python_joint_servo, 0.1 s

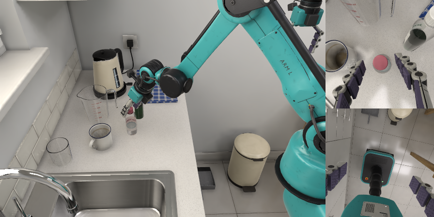R joints -28 18 111 0 90 28, 487 62 361, 0 0 -100, 0 -100 0, 116. L joints 51 47 148 1 60 -1, 448 689 137, 32 38 -87, 77 -64 0, 61. Torso joints 361. Camera -367 576 779, 79 -2 -62, -3 -100 0
right.servo_j([-0.483, 0.309, 1.936, 0.000, 1.570, 0.484])
right.gripper.move(0.116)
left.servo_j([0.889, 0.820, 2.590, 0.010, 1.049, -0.017])
left.gripper.move(0.061)
torso.move(0.361)

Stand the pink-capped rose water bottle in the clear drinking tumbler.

right.servo_j([-0.484, 0.310, 1.936, 0.000, 1.570, 0.484])
left.servo_j([0.890, 0.824, 2.589, 0.010, 1.051, -0.018])
left.gripper.move(0.021)
